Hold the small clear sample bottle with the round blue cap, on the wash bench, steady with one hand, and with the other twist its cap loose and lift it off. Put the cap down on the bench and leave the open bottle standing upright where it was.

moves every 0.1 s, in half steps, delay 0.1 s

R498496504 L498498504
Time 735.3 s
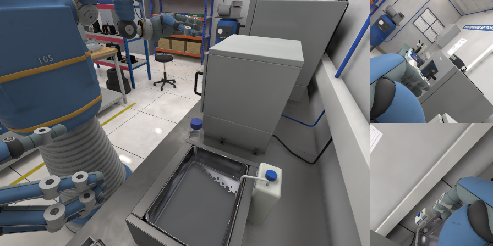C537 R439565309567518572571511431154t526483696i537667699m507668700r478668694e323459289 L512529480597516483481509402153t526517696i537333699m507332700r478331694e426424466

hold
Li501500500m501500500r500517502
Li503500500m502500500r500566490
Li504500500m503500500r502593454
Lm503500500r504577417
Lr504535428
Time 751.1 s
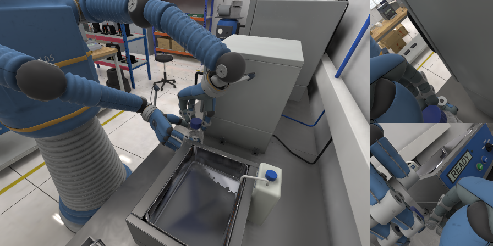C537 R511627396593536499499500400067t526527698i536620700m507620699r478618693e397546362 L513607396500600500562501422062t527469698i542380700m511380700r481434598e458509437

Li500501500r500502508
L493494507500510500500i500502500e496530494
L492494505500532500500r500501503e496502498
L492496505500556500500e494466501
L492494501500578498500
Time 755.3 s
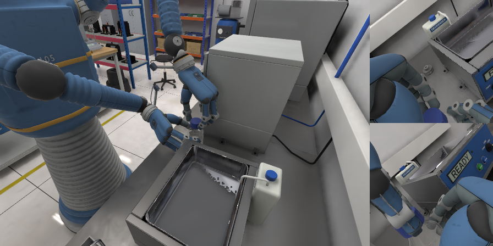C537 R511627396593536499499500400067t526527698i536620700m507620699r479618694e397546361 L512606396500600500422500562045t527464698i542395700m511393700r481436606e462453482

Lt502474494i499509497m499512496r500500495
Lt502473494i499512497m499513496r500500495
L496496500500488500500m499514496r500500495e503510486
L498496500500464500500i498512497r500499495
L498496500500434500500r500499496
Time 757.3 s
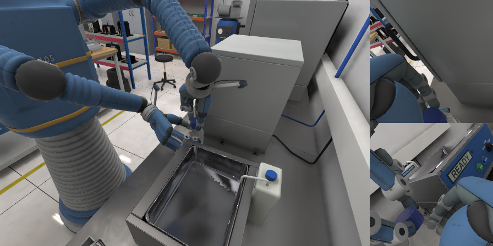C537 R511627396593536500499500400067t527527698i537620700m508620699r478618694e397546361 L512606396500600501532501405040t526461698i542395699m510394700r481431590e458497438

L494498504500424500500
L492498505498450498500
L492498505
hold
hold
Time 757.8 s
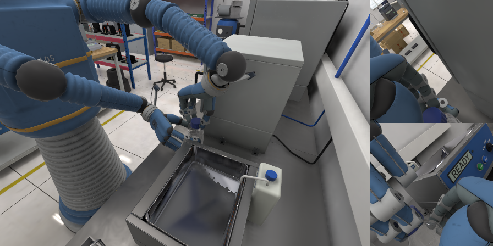C537 R511627396593536500500500400067t527527698i537620700m508620699r478618694e397546362 L512606396499600501563501422040t526461698i542395699m510394700r481431590e459509438

hold
Lt502482496i499508498m500510497
Rt500526496r501497500 Lt501495499i500502499m500503499
Lt500501500i500499500m500499500
Lt500502500i500498500m500498500
Lt500503500i500497500m500497500
Lt500504500i500495500m500496500r500500501
Lt500507500i500489500m500489500r500502507
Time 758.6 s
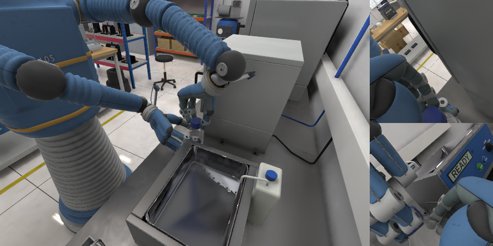C537 R511627396593536500499500400067t527527698i537620700m508620699r478618694e397546362 L513606396499600500562501422046t526463698i542391700m511391700r481431590e459508438

Lt500505500i500490500m500489499r500502508
Li500495500m500493499r500501509
Lm501500500r500501508
L491494507500504500500t501500500r500502507
L492494505500524500500m500502500
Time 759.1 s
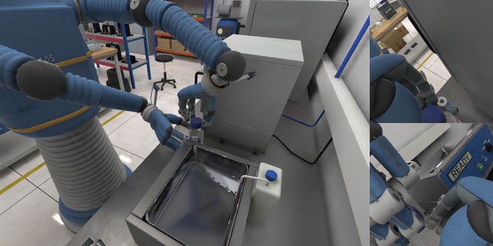C537 R511627396593536499499500400067t526527698i537620700m508620699r478618694e397546362 L513606396500600500562500422062t526469698i542381700m511380700r481434603e459508438

L492496505500546500500r500501502e484478481
L494496501500572498500r500500501e483442485
L494494501500586498500
L494492501500596498500
L496492502502600500500
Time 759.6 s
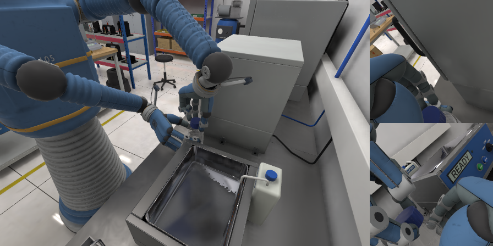C537 R511627396593536499499500400067t526527698i537620700m508620699r478618694e397546362 L513606396500600499524499403062t527469698i542381700m511382699r481435606e457490439

L496492502502602500500
L496492500502604500500e481416518
L496494498500608498500
L498494498500612498500
L498494498502616498500
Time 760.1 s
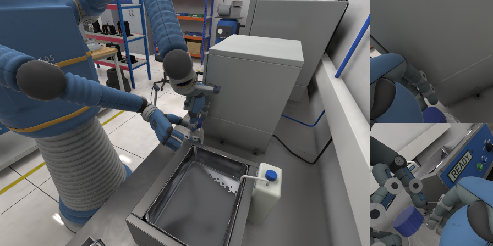C537 R511627396593536499499500400067t526527698i537620700m508620699r478618694e397546362 L513606396500600500455500411062t527469698i542381700m511382699r481435606e453472443

L496492498502620500500
L496492498500624500500e504438568
L494494499500624500500e513448579
L494494499498622500500
L492496499498620500500
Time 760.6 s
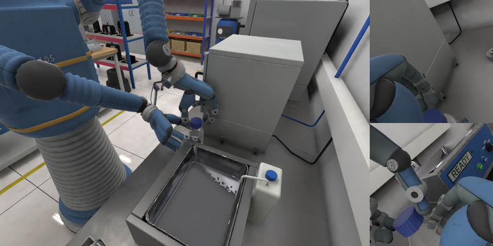C537 R511627396593536499499500400067t526527698i537620700m508620699r478618694e397546362 L513606396500600501400500490062t527469698i542381700m511382699r481435606e453452461

L492496501498614500500e554504614
L492498503498604500500e556520610
L494496503498570500500e543524579
L498496502498536500500
hold
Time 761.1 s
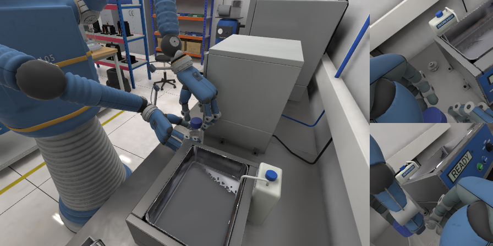C537 R511627396593536499499500400067t526527698i537620700m508620699r478618694e397546361 L512606397500600501421499561062t527469698i542381700m511382699r481435606e461452481

R496496496
L498496498
hold
hold
hold
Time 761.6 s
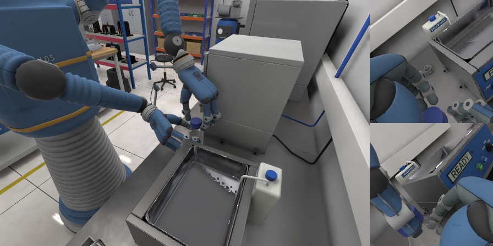C537 R511627396593536500499500400067t526527698i537620700m508620699r478618694e397546361 L512606396500600500422500562062t527469698i542381700m511382699r481435606e461452482

R496496500
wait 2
L496498498t500495500i500505500m500505500
hold
Li500505500m500505500
Lt500496500i500505500m500505500
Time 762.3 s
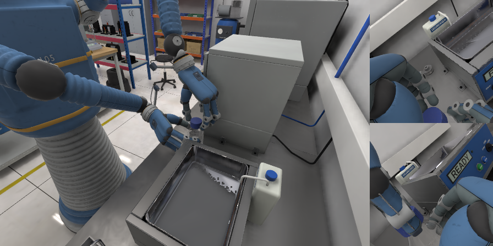C537 R511627396593536499499500400067t526527698i537620700m508620699r478618694e397546361 L512606396500600500422500562053t527465698i542386700m511386699r481435606e461453482

Li500505500m500505500
Lt500496500i500505500m500505500
Lt500501500i500505500m500505500
Li500505500m500505500
Li500505500m500505500
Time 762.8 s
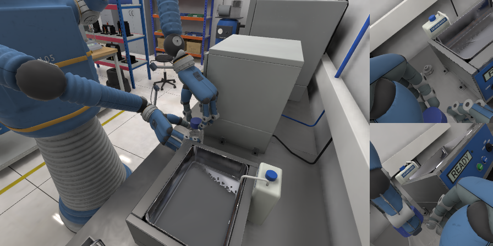C537 R511627396593536499499500400067t526527698i537620700m508620699r478618694e397546361 L512606396500600500422500562044t527464698i542393700m511393700r481435606e461453482

L496496500t500490498i499502499m500502499r500500499
Lt501479496i499506498m500505497r500500495
Lt502471494i498510497m500509496
L498494500500492500500t502475494m500511496r500500495
L498492498500478500500t502475494i498513497m499512496r500500495
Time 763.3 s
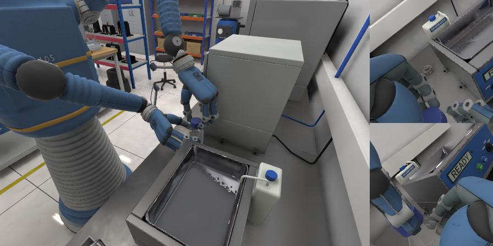C537 R511627396593536499499500400067t526527698i537620700m508620699r478618694e397546361 L512606396500600500422500562040t527460698i542394700m511394699r481435602e461453482

L498490498500454500500
L498490498500424500500r500499496e461494401
L498490498502402498500m500512496r500499496e451500378
L496492498502388498500
L496492498504384500500r500499496
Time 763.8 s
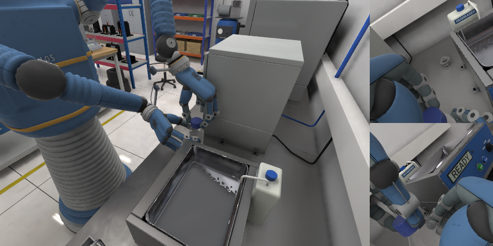C537 R511626396593536500499500400067t527527698i537620700m508620699r478617694e397546361 L513606396499600499402500520039t526460698i541395700m511395699r481434595e454451465

L496492500504380500500
L496492500504374500500r500498497
L494494501502368500500
L494494499502368502500
L492492499502374502500
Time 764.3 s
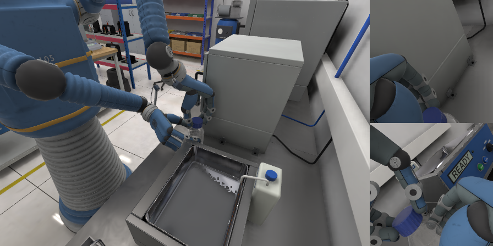C537 R511626396593536500500500400067t527527698i537620700m508620699r479617694e397546362 L513605396501600499426500433039t526460698i541395700m511395699r481432590e451464446

R496496500 L492494499502380502500
L492498499500384500500
L494500501500388500500
L494498501498394500500
L494498503498402500500
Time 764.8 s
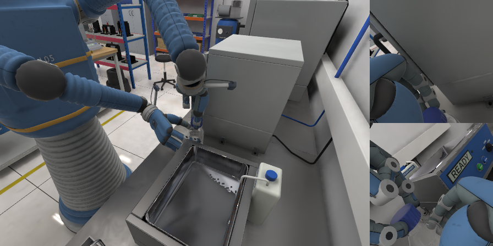C537 R511627396593536499499500400067t527527698i537620700m508620699r479618694e397546362 L513604396501600501507501400039t526460698i541395700m511395699r481432590e456489438

L494498503498410500500
R496496500 L492498503498426500500
L492498503498446500500
L492496505498470500500
L492496505
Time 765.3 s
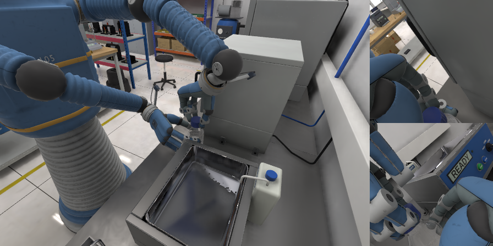C537 R511627396593536500499500400067t527527698i537620700m508620699r479618694e397546361 L513604396500600501560501420039t526460698i542395700m511395699r481432590e458507437

hold
hold
L492492505500502498500
L492486505500506498500
L492474505500510498500
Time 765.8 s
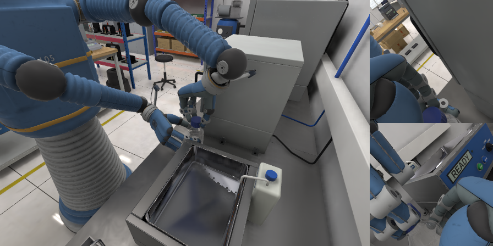C537 R511627396593536500499500400067t527527698i537620700m508620699r479617694e397546361 L513604396500600501562501422039t526460698i542395700m511395699r481432590e458507438

L492462503500516500500
L498452500500526500500
Rt499527495i500484497m500492498r500497500 L504450496500536500500
L513458489500544500500
L521470484500546500500
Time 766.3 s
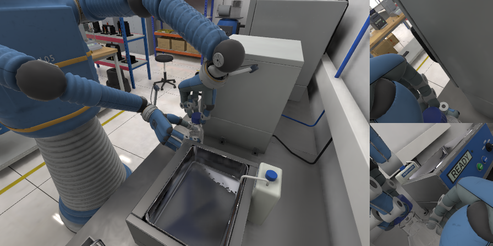C537 R511627396593536500499500400067t526527698i537620700m508620699r478618694e397546362 L513597395500600500551501414039t526460698i541395700m511395699r481432590e458499438

L528482480500546500500
L530490477500546498500
L532496477500548498500
L532496475500548496500
L534496475500548496500
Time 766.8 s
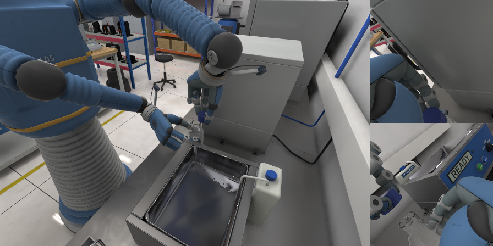C537 R511627396593536499499500400067t526527698i537619700m507620699r478618694e397546362 L521594390498600500514501401039t526460698i541395700m511395699r481432590e453501432

L532498475500548496500
L534500475500548496500
L534504475498548496500
L534510475498548496500
L532522477498548496500
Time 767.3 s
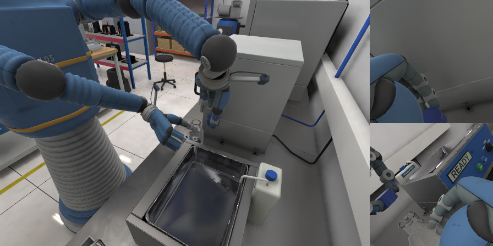C537 R511627396593536499499500400067t526527698i537619700m507620699r478618694e397546362 L530595384498600501479501402039t526460698i541395700m511395699r481432590e451499430

L530538477498546496500
L526554480498546496500
L524578480498546496500
L521598484498548498500
L515616489498544498500e506564497
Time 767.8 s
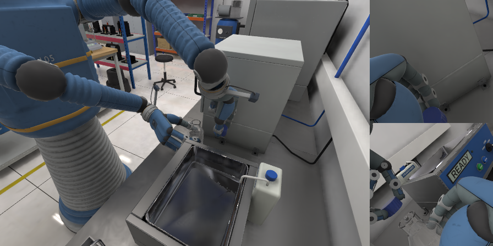C537 R511627396593536499499500400067t526527698i537619700m507620699r478618694e397546362 L537606379499600501446500416039t526460698i541395700m511395699r481432590e453501431

L511626493498540496500
L504622496498532496500
L500608498498526496500
L496584500498518496500
L496560502498512496500
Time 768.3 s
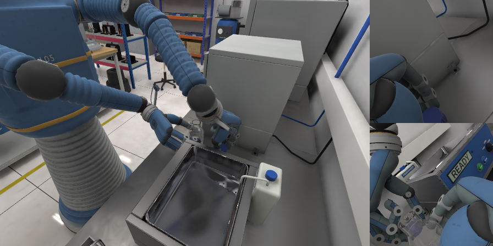C537 R511627396593536500499500400067t526527698i537619700m507620699r478618694e397546362 L540631377499600501426500433039t526460698i541395700m511395699r481432590e453511432

L496536502498508496500
L494520503498504498500
hold
hold
hold
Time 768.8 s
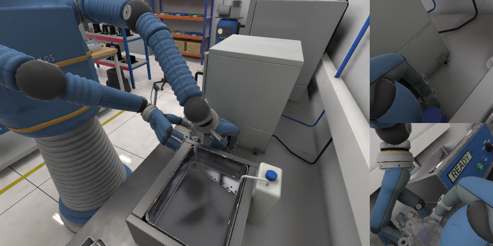C537 R511627396593536499499500400067t526527698i537619700m507620699r478618694e397546362 L540638377500600500423500436039t526460698i541395700m511395699r481432590e454513432

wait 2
Rt500514498i500492499m500496499r500498500 Lt501487497i499506498m500506498
Rt499500500i500499500m500499500r500499500 Lt501500500i500501500m500501500
Rt500499500i500502500m500502500r500502500 Lt500501500i500498500m500499500
Rt500498500i500503500m500503500r500503500 Lt500502500i500497500m500497500
Rt500498500i500504500m500504500r500505500 Lt500503500i500496500m500496500
Rt500493500i500508500m500508500r500512500 Lt500507500i500490500m500490500r500501504
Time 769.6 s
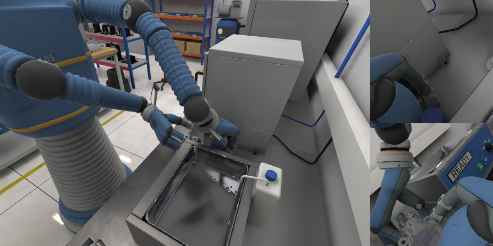C537 R511627396593536500499500400073t526524698i537622700m507623699r478620694e397546362 L540638377500600500423500436045t527463698i542392700m511393699r481432590e454513432

Rt500486500i500516500m500515500r500518500 Lt500514500i500483500m500482500r500502508
Rt500487500i500515500m500515500r500517499 L496496500t500510500m500485500r500504510
Rt500492500 Lm500492500r500502510
Lr500501507
Rr500501500 Lr500500505
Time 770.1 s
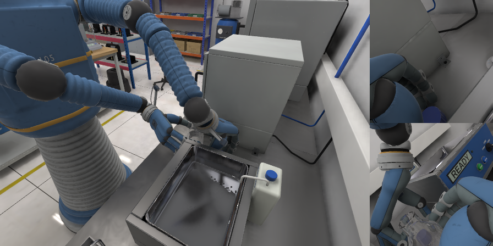C537 R511627396593536499499500400105t526509698i537640700m507640699r478641693e397546362 L540639377500600500423500436075t526475698i542375700m511375700r482436603e454514432

hold
R490494501 L494486503
R480492500 L496472502
R458488500 L496446500498500498500
R433482496500498500500 L494416501495500492500
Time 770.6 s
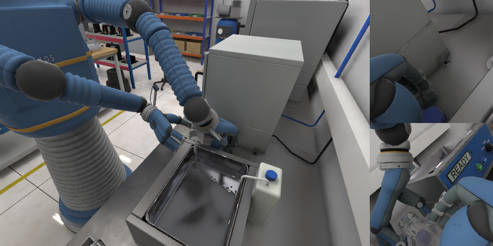C537 R509626396593536500500500400105t526509698i537640700m507640699r478641693e397545360 L540637377500600500423500436075t526476698i542375700m511375700r482436606e454510432

R413476489500494502500 L490396501489500485500e499398510
R404466478498488504500 L488388505482500477500e487374507
R403462468499484508500 L489392507480500472500e476380506
R410458462499480510500 L487402507478500472500e470396503
R425462462499480510500 L488420505482500473500
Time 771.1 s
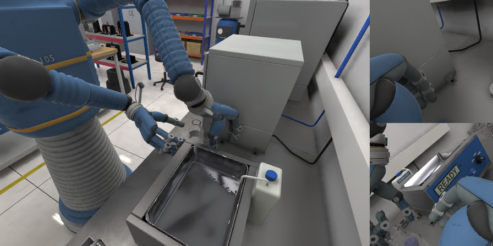C537 R491621393592539506507500400105t526509698i537640700m507640699r478641693e394535343 L539616377516598488423505436075t527476698i542375700m511375700r482436606e450480435

R443470469499482508500 L490442505486498481500
R464480479499488506500 L494462504491498487500
hold
R494494497
hold
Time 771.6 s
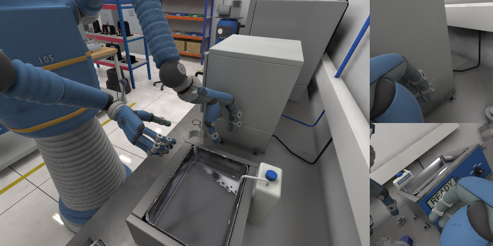C537 R481617388588544516517500402105t526509698i537640700m507640699r478641693e392527333 L539606377528594479424508435075t527476698i542375700m511375700r482436606e445471434

hold
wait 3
L496494500
hold
hold
hold
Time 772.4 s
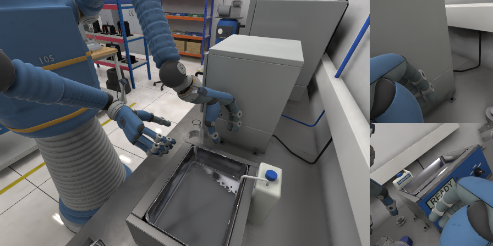C537 R481617388589544515517500401105t526509698i537640700m507640699r478641693e392527334 L539606377527594479424508435075t527476698i542375700m511375700r482436606e445470434

L496496500
hold
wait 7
L496496500
hold
hold
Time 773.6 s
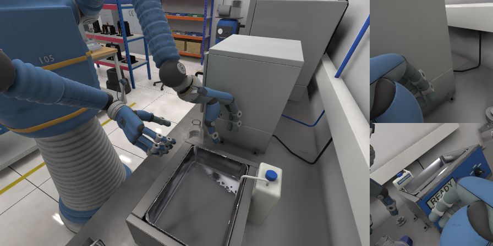C537 R481617388589544515517500401105t526509698i537640700m507640699r478641693e392527334 L539606377527594479424508435075t527476698i542375700m511375700r482436606e445470434

done
